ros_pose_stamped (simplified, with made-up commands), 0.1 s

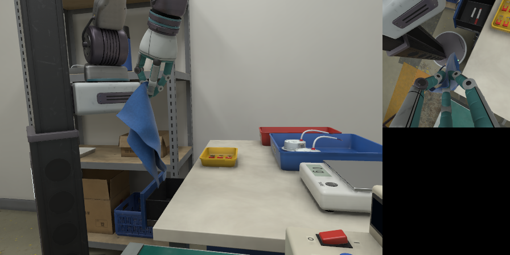R 75 -254 990, -3 49 -87, 57 -71 -42, 1, tips 0 -8 124, 7 4 124, -5 3 124. Camera -153 -757 987, 54 83 -14, 83 -55 -3
pose: {position: {x: 0.0754, y: -0.2536, z: 0.9903}, orientation: {x: -0.922, y: -0.294, z: -0.062, w: 0.246}}
gripper: {position: 0.0010}
thumb: {thumb_x: 0.0000, thumb_y: -0.0084, thumb_z: 0.1243}
index: {index_x: 0.0065, index_y: 0.0038, index_z: 0.1244}
middle: {middle_x: -0.0049, middle_y: 0.0028, middle_z: 0.1243}

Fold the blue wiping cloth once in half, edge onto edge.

pose: {position: {x: 0.0550, y: -0.2428, z: 0.9841}, orientation: {x: -0.899, y: -0.313, z: -0.107, w: 0.287}}
gripper: {position: 0.0499}
thumb: {thumb_x: 0.0000, thumb_y: 0.0241, thumb_z: 0.0978}
index: {index_x: -0.0289, index_y: -0.0169, index_z: 0.0830}
middle: {middle_x: 0.0325, middle_y: -0.0188, middle_z: 0.0807}
